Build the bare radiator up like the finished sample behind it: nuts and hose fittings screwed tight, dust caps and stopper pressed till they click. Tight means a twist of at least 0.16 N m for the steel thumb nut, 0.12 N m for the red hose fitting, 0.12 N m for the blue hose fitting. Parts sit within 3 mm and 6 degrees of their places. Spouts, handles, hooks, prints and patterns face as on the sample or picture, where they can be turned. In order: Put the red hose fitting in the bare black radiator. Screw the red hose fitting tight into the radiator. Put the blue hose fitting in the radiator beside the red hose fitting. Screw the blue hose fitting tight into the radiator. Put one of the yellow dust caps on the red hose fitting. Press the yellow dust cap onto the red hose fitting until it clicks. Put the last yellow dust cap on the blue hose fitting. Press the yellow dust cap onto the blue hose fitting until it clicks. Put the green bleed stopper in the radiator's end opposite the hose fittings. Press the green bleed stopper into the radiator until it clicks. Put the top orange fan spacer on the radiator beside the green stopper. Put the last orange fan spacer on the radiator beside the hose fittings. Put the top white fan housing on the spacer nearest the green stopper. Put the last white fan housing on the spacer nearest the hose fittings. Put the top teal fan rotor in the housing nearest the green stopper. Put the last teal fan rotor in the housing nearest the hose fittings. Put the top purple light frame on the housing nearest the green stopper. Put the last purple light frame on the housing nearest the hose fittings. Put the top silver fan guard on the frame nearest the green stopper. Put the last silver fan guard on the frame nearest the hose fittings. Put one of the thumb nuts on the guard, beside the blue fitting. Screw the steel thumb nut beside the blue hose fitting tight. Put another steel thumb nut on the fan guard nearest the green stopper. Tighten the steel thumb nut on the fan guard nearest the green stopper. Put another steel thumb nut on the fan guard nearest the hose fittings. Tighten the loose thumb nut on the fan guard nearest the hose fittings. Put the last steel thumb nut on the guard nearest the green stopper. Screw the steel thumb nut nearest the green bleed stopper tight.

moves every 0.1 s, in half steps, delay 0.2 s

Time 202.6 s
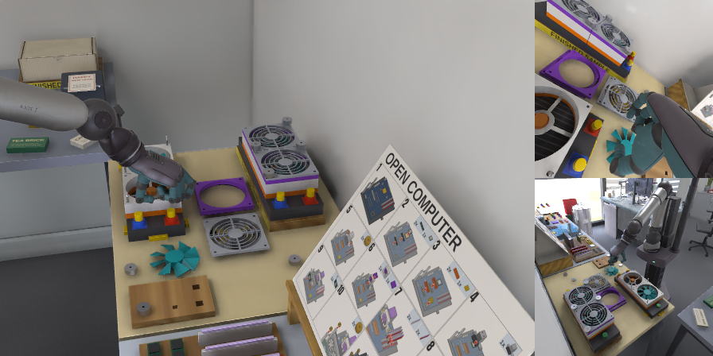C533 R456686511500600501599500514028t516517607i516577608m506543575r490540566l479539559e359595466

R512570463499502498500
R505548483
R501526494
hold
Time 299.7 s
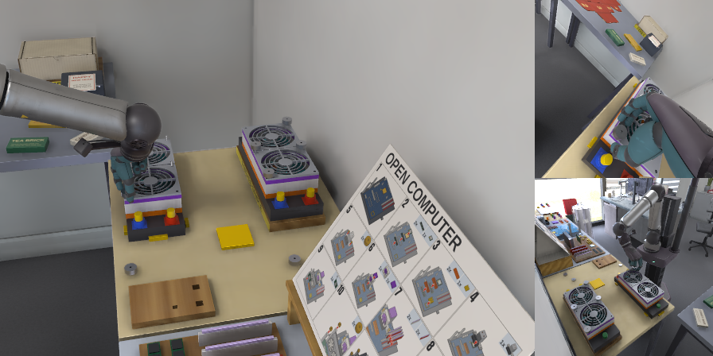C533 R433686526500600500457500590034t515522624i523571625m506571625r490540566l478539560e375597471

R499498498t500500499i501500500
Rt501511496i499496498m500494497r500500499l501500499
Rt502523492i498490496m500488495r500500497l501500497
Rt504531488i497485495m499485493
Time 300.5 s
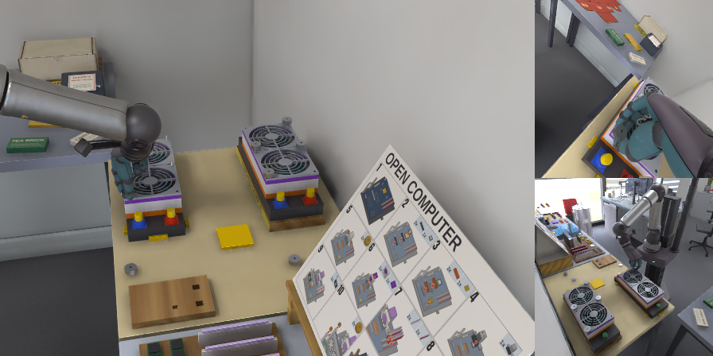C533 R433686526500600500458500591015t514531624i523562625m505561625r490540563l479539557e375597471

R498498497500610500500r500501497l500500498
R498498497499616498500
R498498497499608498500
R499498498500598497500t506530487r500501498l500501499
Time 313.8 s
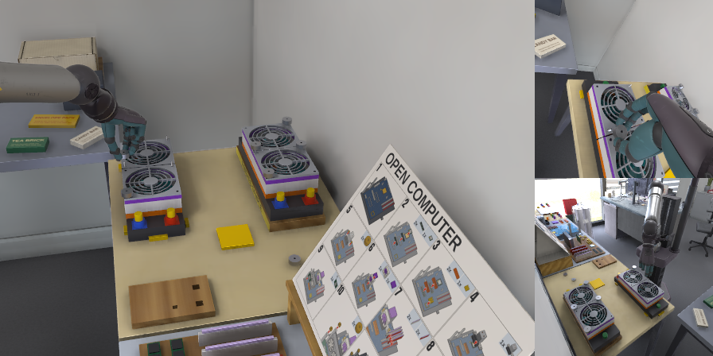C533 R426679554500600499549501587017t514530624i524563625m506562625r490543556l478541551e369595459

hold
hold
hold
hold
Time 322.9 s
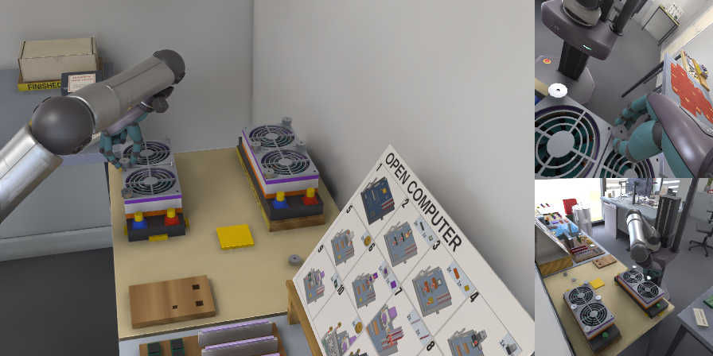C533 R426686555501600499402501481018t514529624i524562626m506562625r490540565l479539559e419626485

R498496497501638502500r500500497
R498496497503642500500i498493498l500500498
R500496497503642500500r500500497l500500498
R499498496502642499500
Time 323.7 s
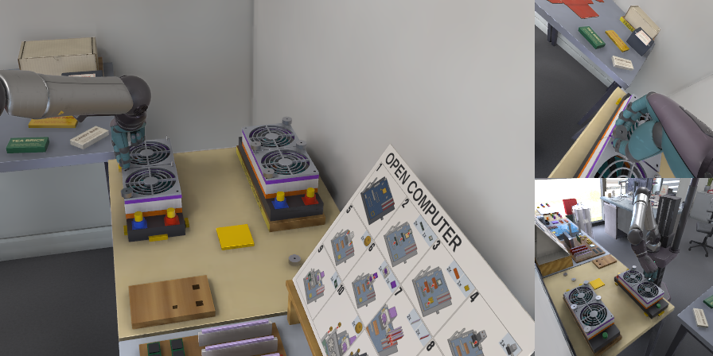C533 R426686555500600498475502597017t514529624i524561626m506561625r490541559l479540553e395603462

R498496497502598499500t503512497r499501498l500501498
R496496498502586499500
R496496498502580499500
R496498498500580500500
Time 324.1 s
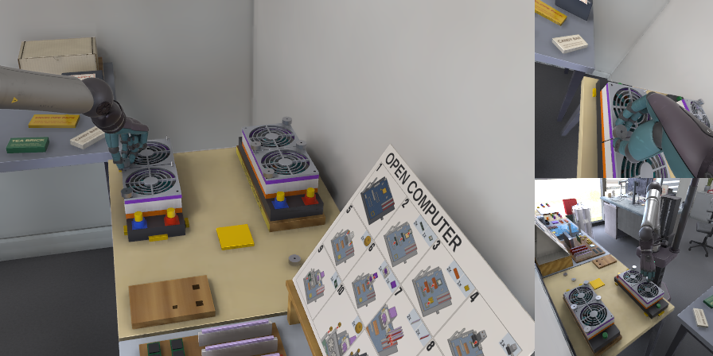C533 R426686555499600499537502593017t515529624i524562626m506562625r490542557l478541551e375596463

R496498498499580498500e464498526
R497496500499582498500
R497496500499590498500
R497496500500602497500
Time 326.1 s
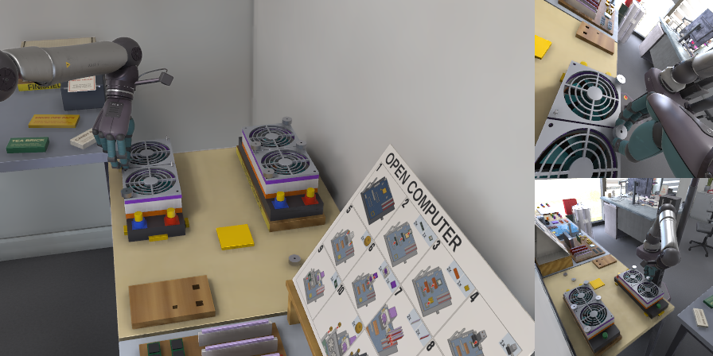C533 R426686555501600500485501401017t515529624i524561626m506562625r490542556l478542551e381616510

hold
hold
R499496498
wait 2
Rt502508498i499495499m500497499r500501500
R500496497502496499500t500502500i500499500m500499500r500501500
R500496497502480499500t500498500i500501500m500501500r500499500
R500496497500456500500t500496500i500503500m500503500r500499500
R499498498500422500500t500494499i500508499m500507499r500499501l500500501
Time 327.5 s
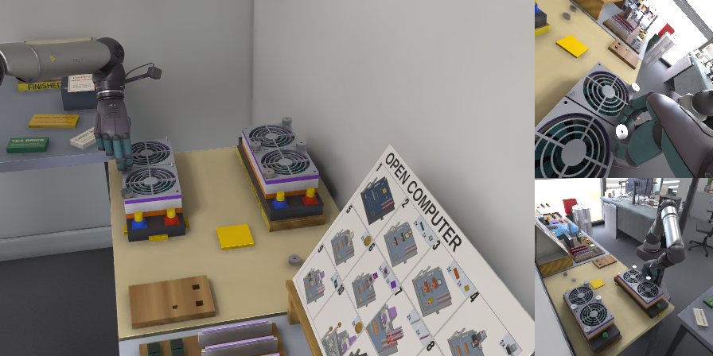C533 R426686555500600501530501404034t515522624i524571625m506571625r490541559l478541553e377612506

R499498498499356498500r500500504l500500503
R499498498499356498500r500501503l500500502
R498498497502358499500r500500502
R498498497502364499500r500500502l501500501
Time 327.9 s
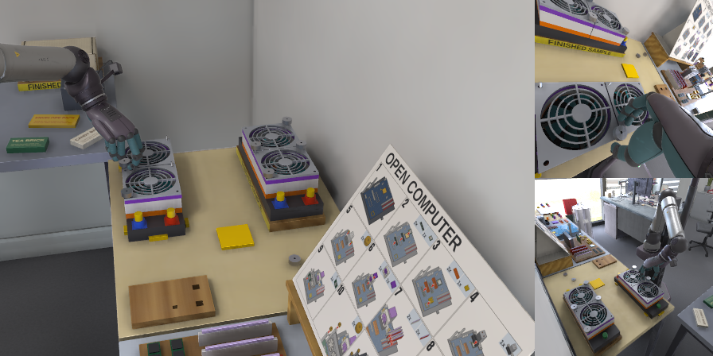C533 R426685555499600501589501455036t515521624i524572625m506572625r490540564l478540557e370602491

R496498495502372499500l501500501
R498498497502384499500
R499498498502400499500
R500498497503414500500l500499501
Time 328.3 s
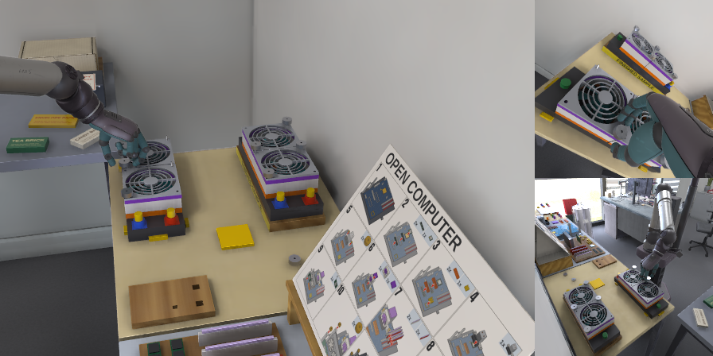C533 R426686555498600499595502530036t515521624i524572625m506572625r490540566l479540559e366596474

R503498498503420500500
R503496498503422500500
R503496498502422499500
R503496498502422499500
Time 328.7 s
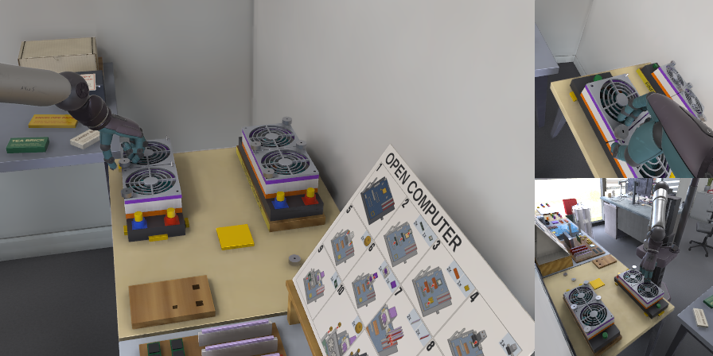C533 R425686555498600499569502572036t515521624i524572625m506572625r490540566l479539560e366595467

R500498497502418499500
R500498497503406500500e571512490
R499498498503392500500
R500496500503378500500
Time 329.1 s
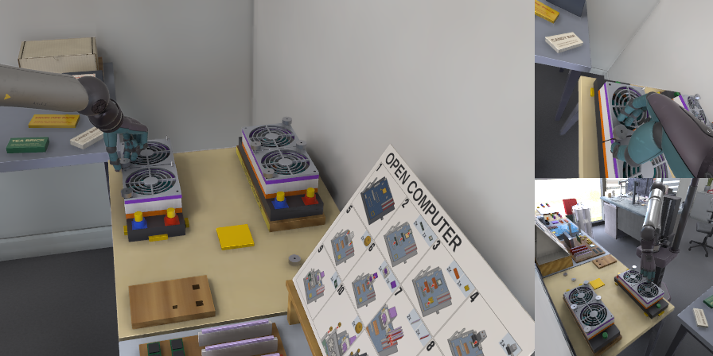C533 R426686555499600498531502595036t515521624i524572625m506572625r490540566l478539560e371596466

R500496500503368500500
R500496497503360500500
R500498497501356502500
R499500496501356502500
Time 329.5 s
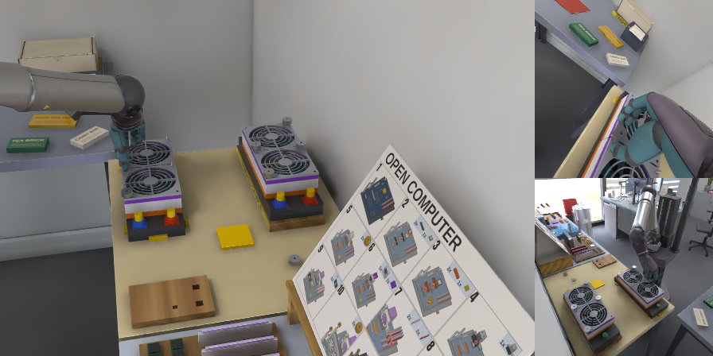C533 R426685556500600498464502593036t515521624i524572625m506572625r490540566l478539560e387600466

R499502496498356501500
R501502494498356501500
R500502497497356500500
R500502497497374500500
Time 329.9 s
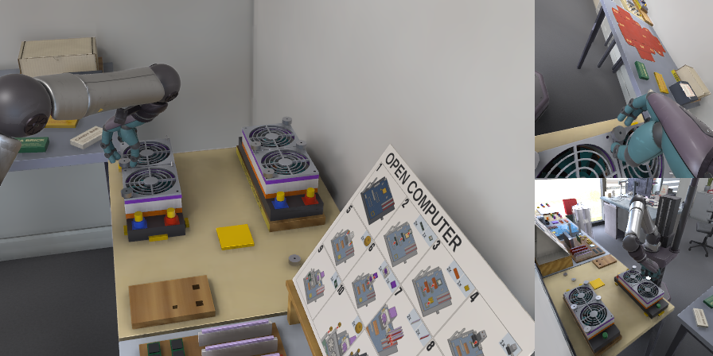C533 R426685555501600500408501539036t515521624i524572625m506572625r490540566l478539560e407611473

R499500498497396500500
R500500497497432500500
hold
R499500498499486498500
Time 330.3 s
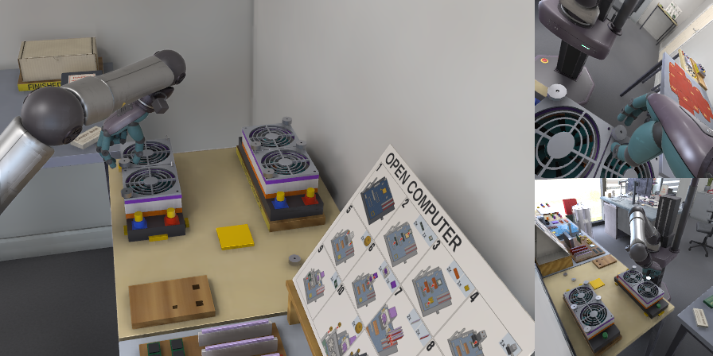C533 R426685555500600500404500471036t515521624i524572625m506572625r490540566l478539560e415623486

hold
hold
hold
hold
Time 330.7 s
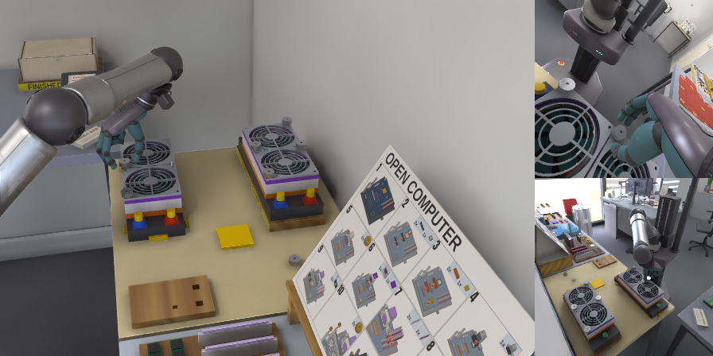C533 R426685555501600500408500461036t515521624i524572625m506572625r490540566l478539560e415625489

hold
R499500496
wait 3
Rt500504500i500496500m500497500
R499498498500502500500t500512500i500488500m500488500
R499498498500506500500t500512500i500488500m500488500
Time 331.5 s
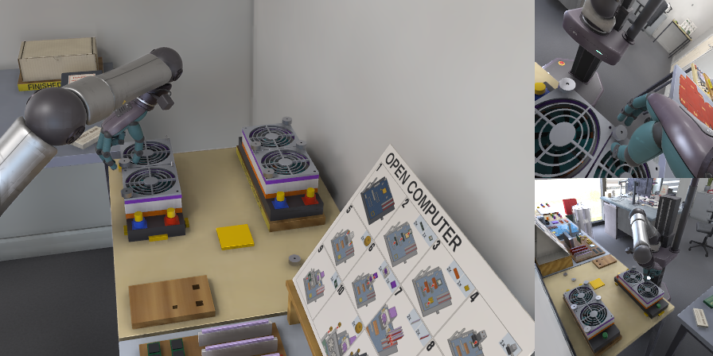C533 R426686555501600500408501461036t515521624i524572625m506572625r490540566l478539560e415625489

R499498498501512502500t500511500m500489500
R500498497501530502500t501502499i499500499m500501499l500500499
R500500497501554502500t501506497i499499498m500500497r500500497l501501498
R500500497500586500500t501510496i499497498m500498497l501500497
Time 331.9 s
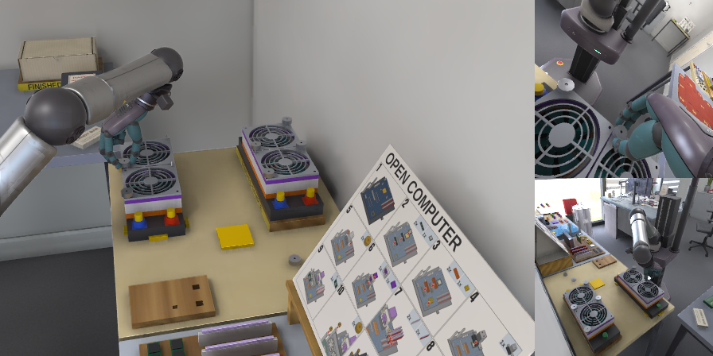C533 R426686555501600500407500464018t515529625i524562626m506563626r490540566l478539560e415624489

R498498497500614500500t501509497r500500497l501501497
R498496497500632500500t501506499m500497500r500500497
R498496497502638499500t501507498m500496499r500500497l501500498
R498496497503640500500t501509498i499496499r500500497l500500498
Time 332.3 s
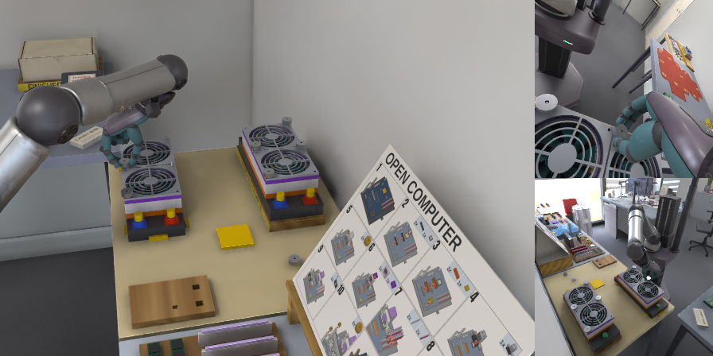C533 R426686555500600500400500495018t515531624i524563625m506564624r490540564l479539557e414620481

R499496498503642500500t502511497r500500497l500500498
R499496498503642500500l500500498
R500498497502642499500r500501497l500501498
R499496496502632499500l500501498
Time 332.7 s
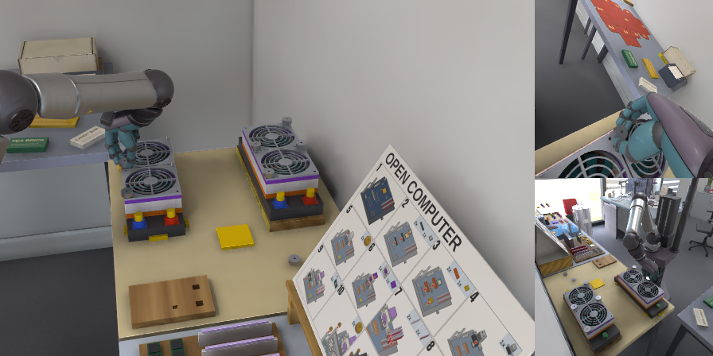C533 R426686555500600499432501573018t514530624i524562625m507563625r490540560l479540554e401607468

R498496497502622499500
R499498498502610499500
R499496498502598499500i499495499m499495499r500501499l500501499
R499496498500588497500
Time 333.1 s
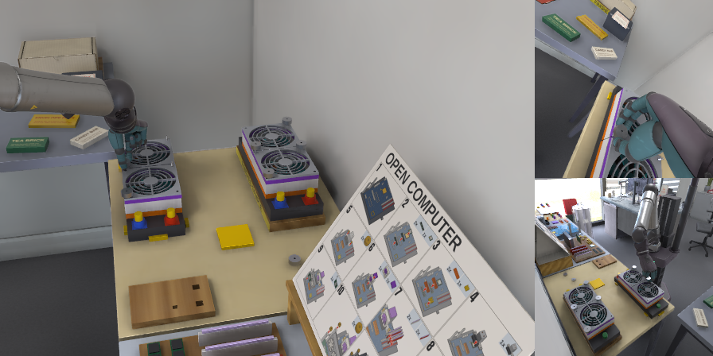C533 R426686555499600499501501600017t514531624i524563625m507564625r490541557l478541552e381598464

R499496498500582497500
R497496500502580499500r499501499e452496520
R497496500502582499500
R499496498502582499500
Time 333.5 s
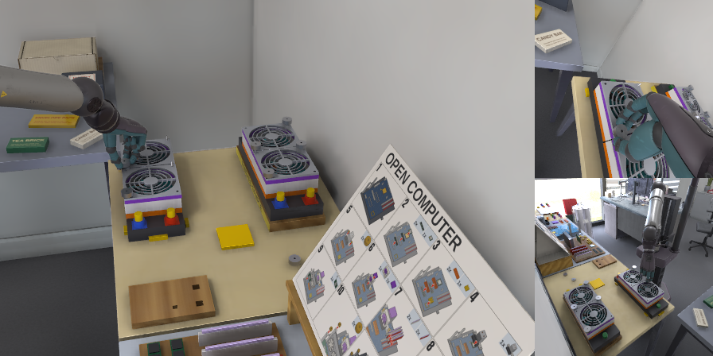C533 R426686555500600499552501586017t515531624i524563625m506563625r490542556l478542551e369595465

R499496498502590499500e481504538
R500496500502602499500
R500496500500614497500
R502496499499628498500
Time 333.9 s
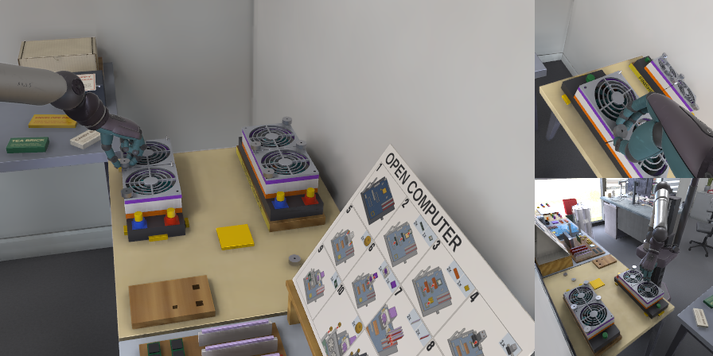C533 R426686555499600500584501554017t515531624i524563625m506563625r490542556l478542551e364595469

R500496497499636498500
R500496497499640498500
R499498498499642498500
R499498498500642500500
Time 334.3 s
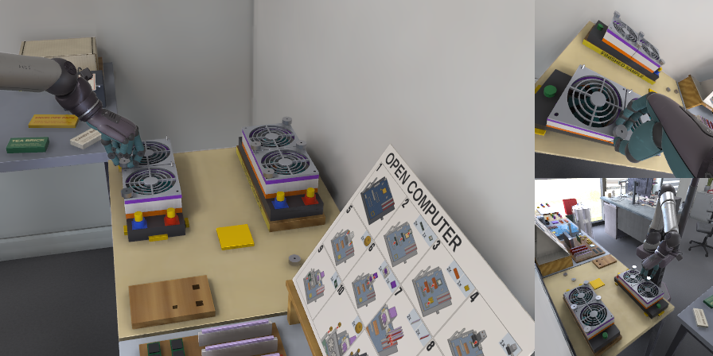C533 R426686555499600500600501499017t515531624i524563625m506563625r490542556l478542551e364598482

R499498498498644501500
R498498497500644503500
R498498497500638503500
R498498497500618503500
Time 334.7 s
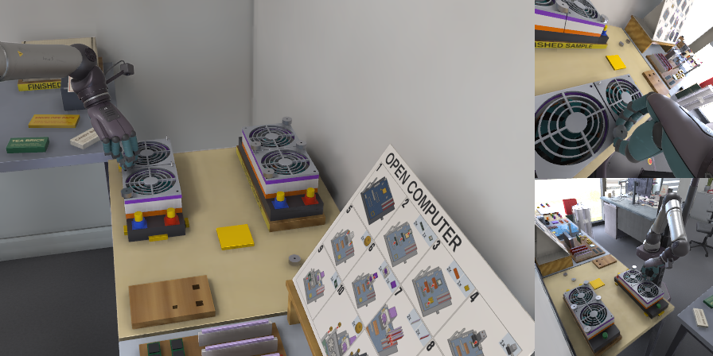C533 R426686555501600501562500421017t514530624i523562625m506562625r490542556l478542551e367606501

R498496497500592503500
R499496498500558503500
hold
hold
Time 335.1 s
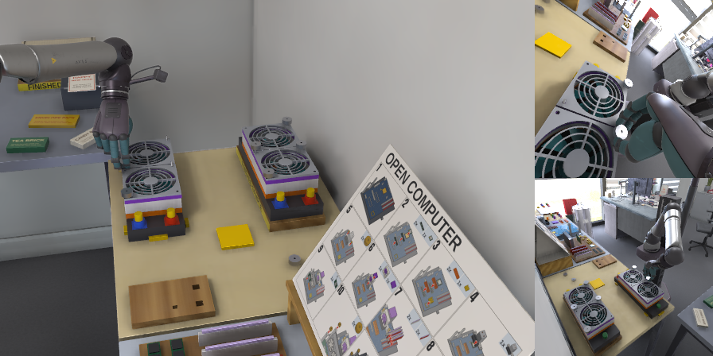C533 R426686555501600500497500400017t514530624i523562625m506562625r490542556l478542551e374615512

hold
hold
hold
hold
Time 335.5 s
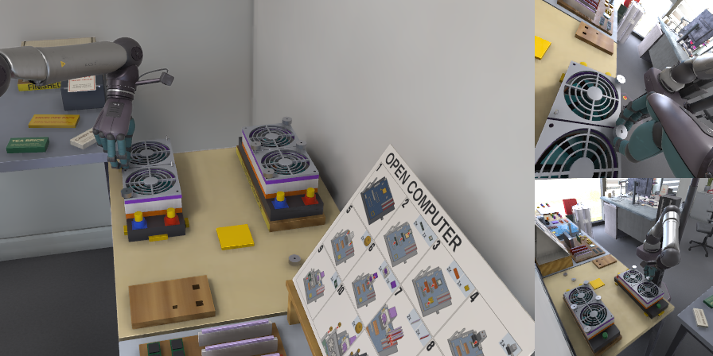C533 R426686555500600500484500401017t514530624i523562625m506562625r490542556l478542551e376617514

R498496497t501510498r500501500
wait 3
Rt500507498i500497499m500497499
R499496498500496500500t500502500i500499500m500499500
R499496498500480500500t500499500i500501500m500501500
R499496498500456500500t500497500i500503500m500504500
R499496496500422500500t500495500i500505500m500506500
R499498496500390500500t500491500i499509500m500510500r500500503l500499501
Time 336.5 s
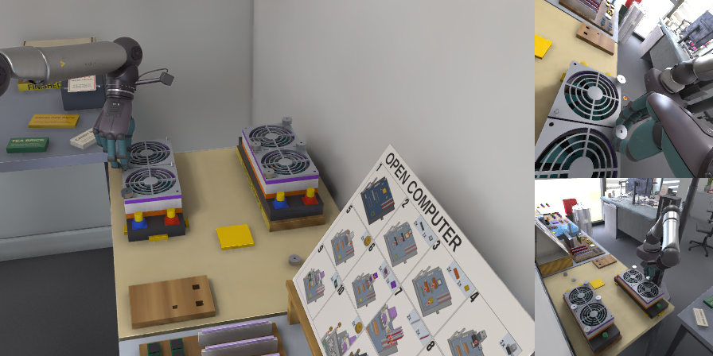C533 R426686555500600500487500401019t514529625i524563626m505563626r490543556l478542551e376617513

R499498496500370500500t501494500i500507500m501507500r500498506l501498505
R499498498500360500500i500504500m501503500r500499504l500499504
R499498498500356500500r500498506l500500504
R499498498500354500500l500499504
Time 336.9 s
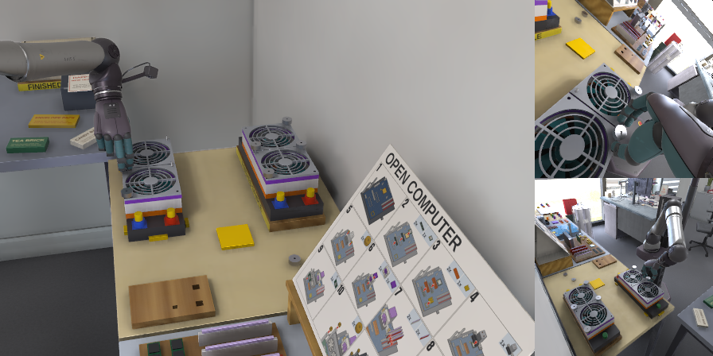C533 R426686555500600500539500408035t515522625i523572625m506572626r490542559l478541553e369610506

R497498500502354499500r500498503l501498503
R496498498502356499500r500500502l501499503
R496498498502362499500
R498498497502368499500r500500501
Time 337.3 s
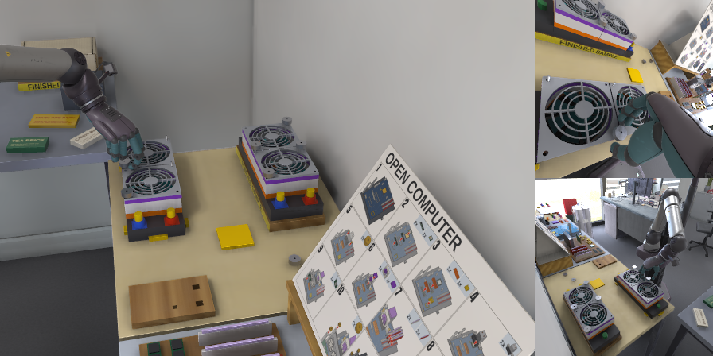C533 R426686555499600500594501465036t515521624i524572625m506572626r490540564l478539558e364600488

R498498497502384499500
R500496497503400498500
R500496497503414498500e512496460
R502496496503422498500
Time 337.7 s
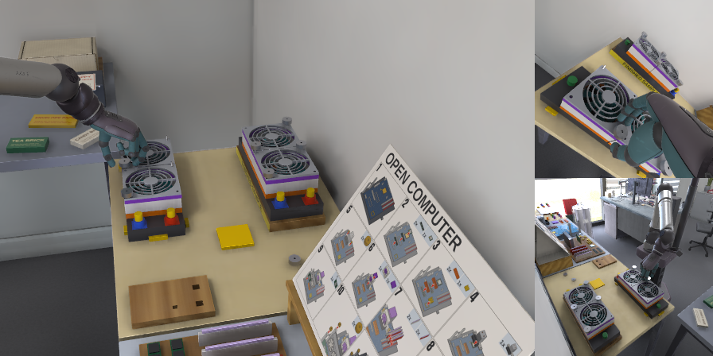C533 R426686555498600499595502531036t515521624i524572625m507572626r490540566l479539559e363596473

R503496495502426499500
R502498496502426499500
R502498499502426499500
R502498499503424500500
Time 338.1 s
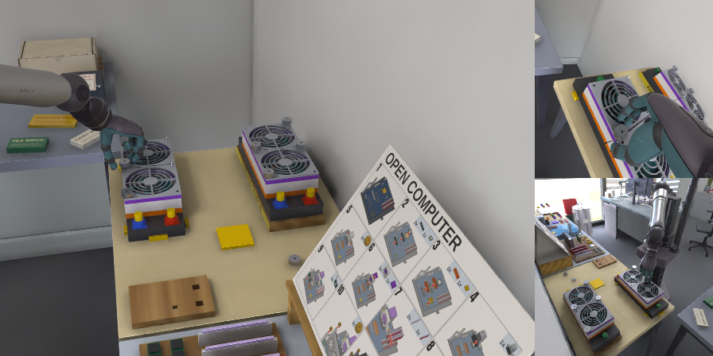C533 R425686555500600499565501576036t515521624i524572625m507572626r490540566l479539560e365595467

R502496499503412500500
R500498500501400502500
R500496500503384500500
R500498500503372500500
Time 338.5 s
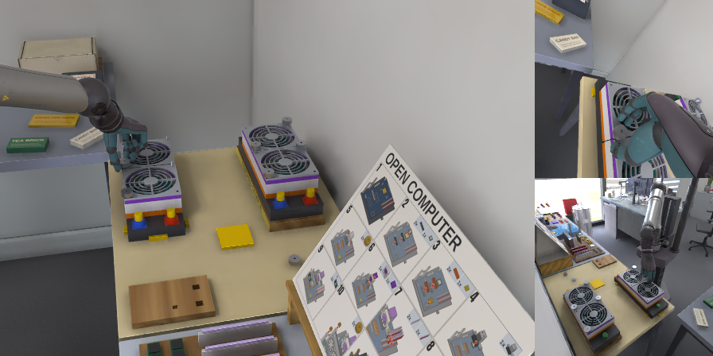C533 R426686555500600499527501596036t515521624i524572625m507572626r490540566l479539560e371596466

R500498497503362500500
R500498497501358502500
R499498496500356500500
R501500494500356500500
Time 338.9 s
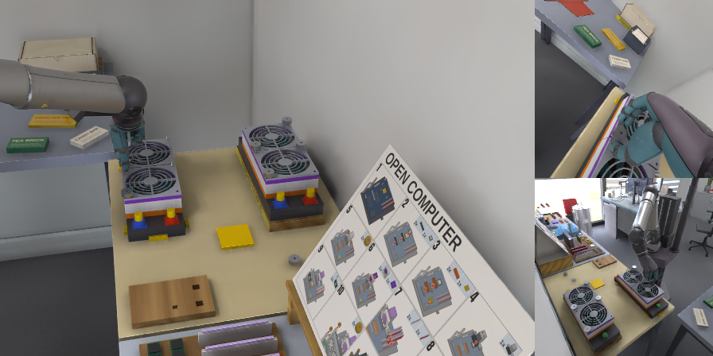C533 R426685556501600500460501592036t515521624i524572625m507572626r490540566l479539560e388600469

R499500496500356500500
R500502497498356501500
R500502497497368500500
R500502497497388500500
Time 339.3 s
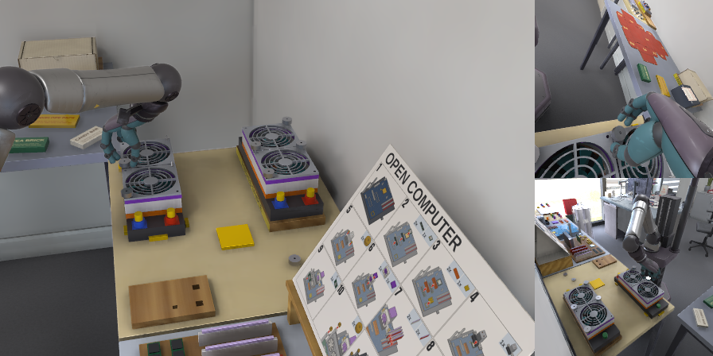C533 R426685555501600501406500534036t515521624i524572625m507572626r490540566l479539560e405612478

R500500497496420498500
hold
hold
R498498497500494500500
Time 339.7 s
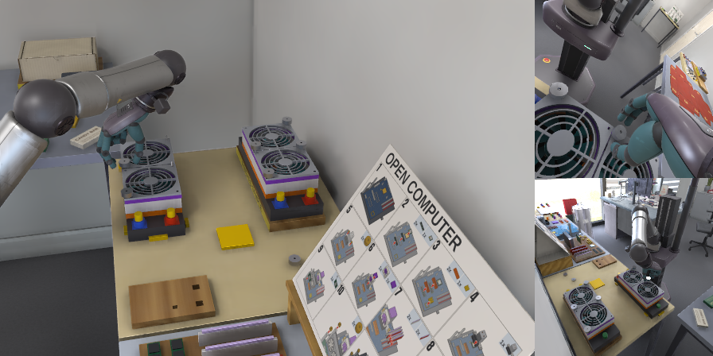C533 R426685555500600501405500469036t515521624i524572625m507572626r490540566l479539560e412621490

R498498497500498500500
hold
Rt500506500i500494500m500494500
Rt500512500i500488500m500488500
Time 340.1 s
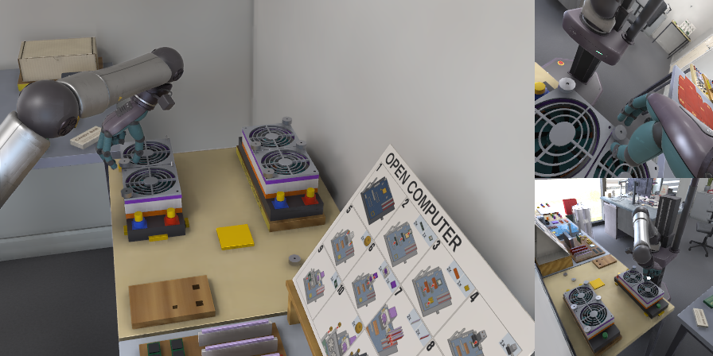C533 R426685555500600500408500461036t515521624i524572625m507572626r490540566l479539560e412622491

R499500498500502500500t500512500i500487500m500487500
R499500498500506500500t500504500i500496500m500499500
R499500498500512500500t500504498i499499499m500500498r500500499l500500499
R499500498500530500500t501509497i499498498m499498498r500500497l501500497
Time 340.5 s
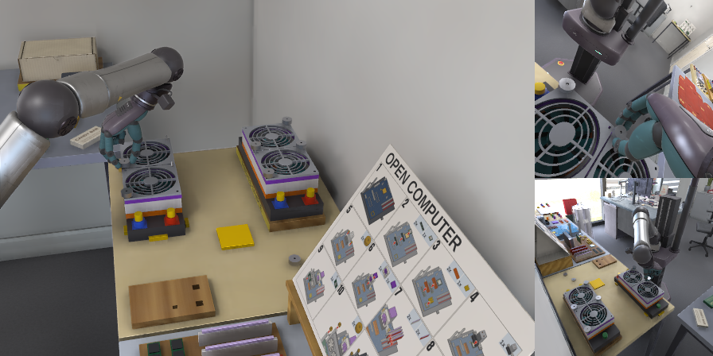C533 R426685555500600500408500462018t515529625i524563626m507562626r490540566l479539560e412622491

R498498497500554500500t501510497i499496498m499496498
R498498497500586500500r500500497l501501497
R498498497500614500500t501511497i499494499m500496499r500500497l501500497
R498496497500632500500i499495499l500500498
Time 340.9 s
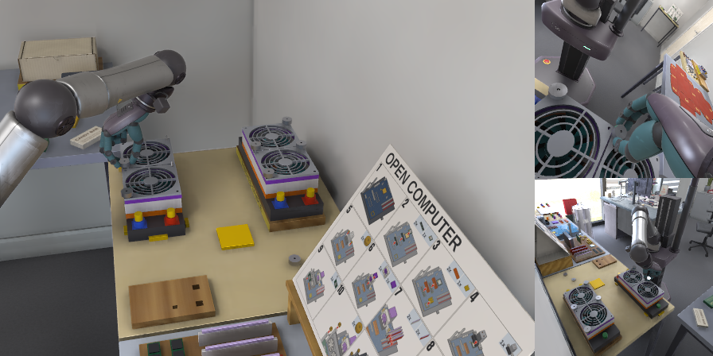C533 R426686555500600500402500480018t515530624i524563625m506562624r490540563l479539557e412621489

R498496497500640500500r500500497l500500498
R498496497502642499500r500501497l500500498
R499498498503642500500l500501498
R499498498503642500500
